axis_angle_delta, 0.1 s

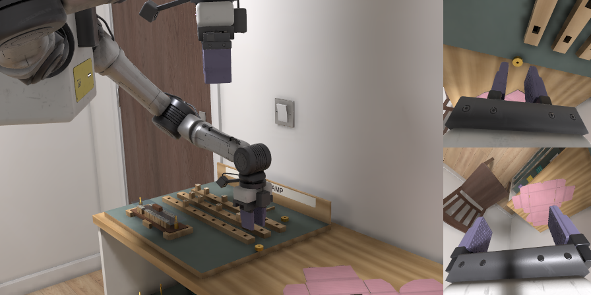R 365 -367 1401, 0 0 -100, 0 100 0, 94. L 464 129 936, -1 0 -100, 79 62 -1, 29. Base. Camera 332 -1241 1513, 4 96 -26, 100 -5 -4

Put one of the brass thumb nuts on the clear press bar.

right position: 0.0 0.0 0.0; rotation: 0.96 -0.07 -0.25 0.1
left position: 1.1 -1.0 -1.8; rotation: -0.04 -0.82 0.58 0.9
base: 0.0 0.0 0.0
